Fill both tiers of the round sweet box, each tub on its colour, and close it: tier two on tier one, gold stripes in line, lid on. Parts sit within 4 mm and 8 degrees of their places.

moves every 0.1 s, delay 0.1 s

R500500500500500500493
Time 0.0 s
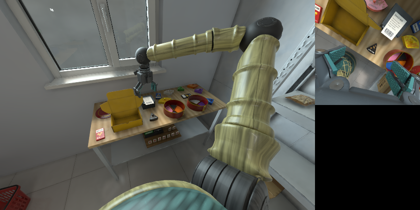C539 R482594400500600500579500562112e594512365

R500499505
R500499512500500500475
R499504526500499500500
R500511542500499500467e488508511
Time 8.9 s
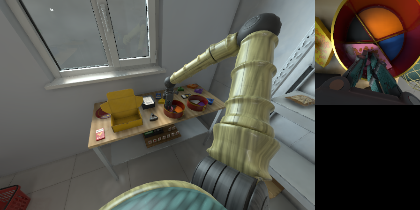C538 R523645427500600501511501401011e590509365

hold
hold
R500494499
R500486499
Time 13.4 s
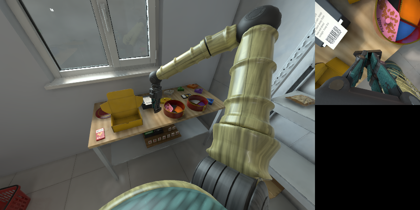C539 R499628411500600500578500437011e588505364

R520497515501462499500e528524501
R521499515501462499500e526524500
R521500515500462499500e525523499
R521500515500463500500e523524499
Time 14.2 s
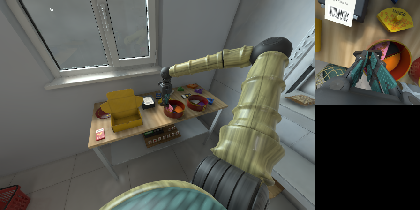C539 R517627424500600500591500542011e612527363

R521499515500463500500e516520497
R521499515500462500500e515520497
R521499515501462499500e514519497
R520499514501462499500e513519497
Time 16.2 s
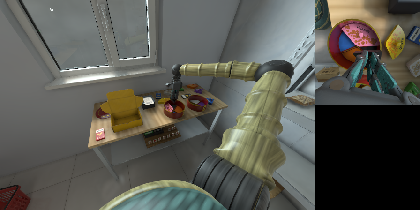C539 R537627438500600500492500600011e625545360

R499521499500499500500
R499529500
R499530502
R500525502e497508505
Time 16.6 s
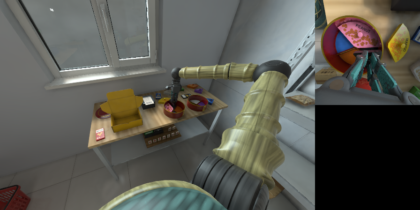C539 R537635438501600500491500600011e624546362

R500519501e499508503
R500514500
R499510500
R499506499
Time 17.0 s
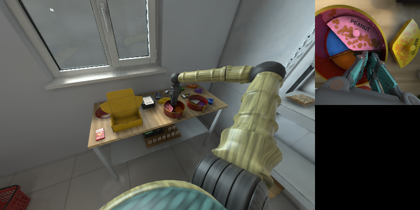C539 R537644439500600500491500600011e622547363

hold
hold
R500501499500500500511
hold
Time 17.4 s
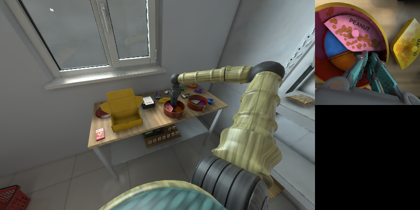C539 R537645439500600500491500600011e622547364

R500501500
hold
R499494499
R499485499
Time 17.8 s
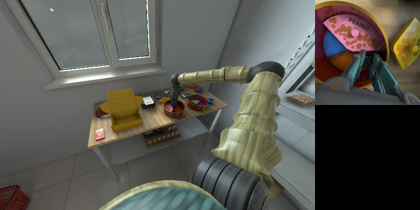C539 R537646439500600500491500600022e621547364

R497472502
R494460506500501500500e497487498
R487462515500502500508e486481505
R479479525500502500500e469476516
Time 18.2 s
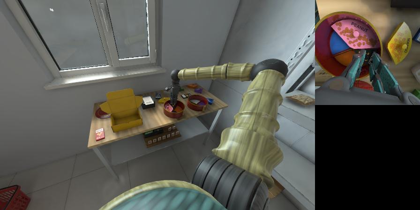C539 R535635440500600500491500600022e621544362

R473493532500502500511e457476523
R470504535500502500500e453484525
R469511536501503500500e450493527
R475517530
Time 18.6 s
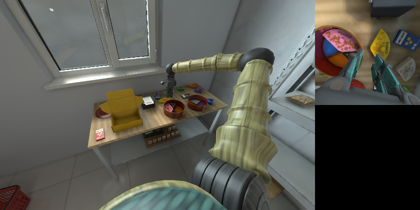C539 R525630453500600499495501600034e605535371

R485518521
R495512510501501501500
R498503503
hold
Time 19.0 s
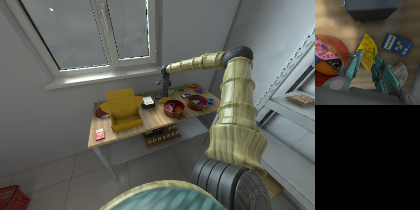C539 R518637462500600500497500600034e592535378

hold
hold
hold
hold
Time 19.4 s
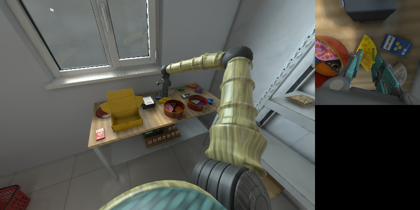C539 R518637463500600500497500600034e592535378

R501500499
hold
R501499500
R500499500
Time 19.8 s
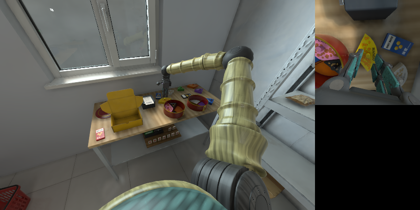C539 R519637463500600500497500600034e592535378

hold
R499500499
R500505500
R500512501
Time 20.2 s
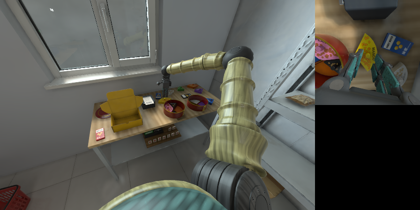C539 R518637463500600500497500600034e592535378

R500518501
R500521501
R500519500
R500513500e499507503
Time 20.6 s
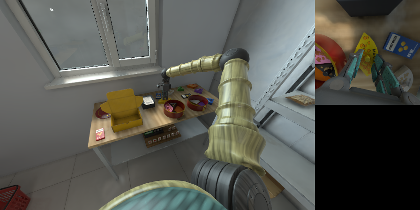C539 R519645463500600500497500600034e590537380

R500506499500500500500e500505502
Re501502500
hold
R500499499500500500466
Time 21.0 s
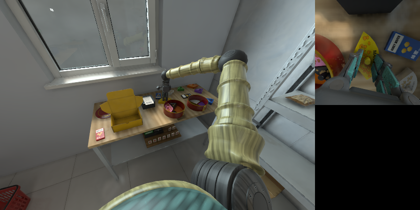C539 R519648463500600500497500600034e590539381

hold
R499500500
hold
hold
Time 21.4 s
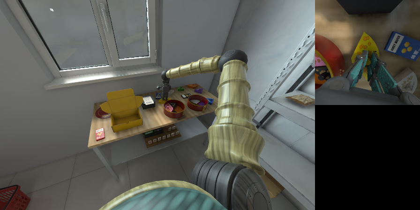C539 R519648463500600500497500600011e590539381

hold
hold
hold
R499499499
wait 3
R500489500
R500477499
R502461498500504500500
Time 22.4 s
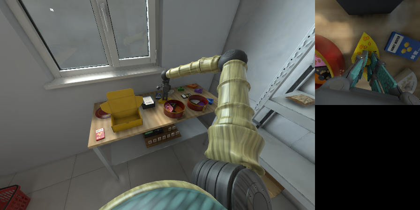C539 R519647463500600500497500600011e590538380

R506453496500509499500e513485488
R513459494500520500500
R521475492500530500500
R526489491499536500500
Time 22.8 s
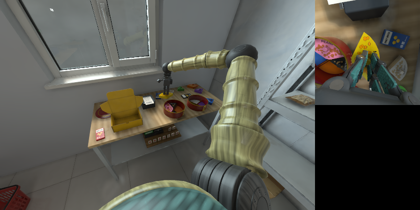C538 R522630462500600501512499599011e596532376

R527496490499538500500e520496487
R526499490500539499500e520498488
R527499490500539499500e519497487
R526499490499539500500e518496486
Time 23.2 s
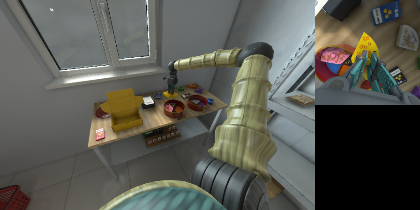C539 R533627458500600501563500578011e605530369

R526499490500539500500e517496486
R526498490500538500500e516494486
R527498490499538500500e514493486
R527498490499539500500e513492486
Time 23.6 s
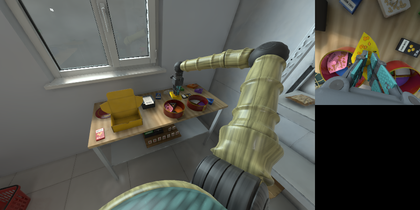C539 R543628455500600501593500537011e613529363

R526499489500539499500e511490486
R526499489500538499500e503481486
R526499489499538500500e492468486
R525498490500539500500e491469487
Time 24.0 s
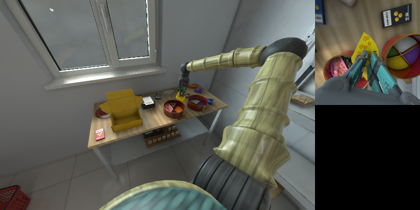C539 R556628450500600500596501474011e616523356

R525497489500539499500e492474488
R524498488499538499500e478466492
R524498489500537500500e458454496
R523498490500537499500e445453500
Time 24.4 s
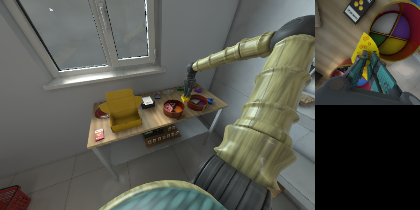C539 R566628445499600500566500425011e609508349

R524498488500538499500e440463505
R525499488500538499500e444475508
R526500490500538500500e463489508
R526502491500538500500e482499508
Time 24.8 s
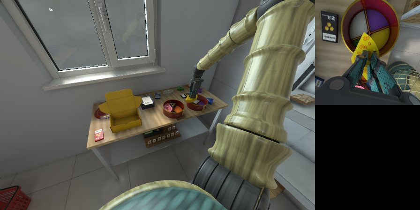C539 R577628440500600500516500401011e582488348

R528505492500538500500e491502507
R526508495499532500500e494502506
R521508497499523500500e495502504
R510502497500513500500e496500502
